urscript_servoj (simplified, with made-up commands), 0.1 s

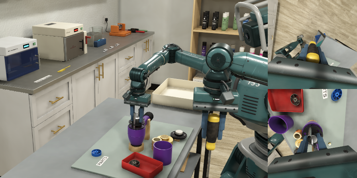R joints 104 69 -109 111 -88 82 -8, 416 -330 983, 0 0 -100, 76 -65 0, 30. L joints 141 52 -119 95 -60 101 100, 428 298 1215, 0 1 -100, 88 -47 0, 29. Torso joints 430. Base. Camera 890 998 1622, -31 -89 -33, -95 32 2
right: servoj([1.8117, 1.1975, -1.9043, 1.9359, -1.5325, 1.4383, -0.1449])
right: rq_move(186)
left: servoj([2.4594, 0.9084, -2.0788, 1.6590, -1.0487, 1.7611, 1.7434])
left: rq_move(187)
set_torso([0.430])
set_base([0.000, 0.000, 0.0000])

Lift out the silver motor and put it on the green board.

right: servoj([1.8401, 1.2009, -1.8801, 1.9381, -1.5064, 1.4825, -0.1470])
right: rq_move(255)
left: servoj([2.4604, 0.9095, -2.0786, 1.6599, -1.0487, 1.7618, 1.7436])
left: rq_move(253)
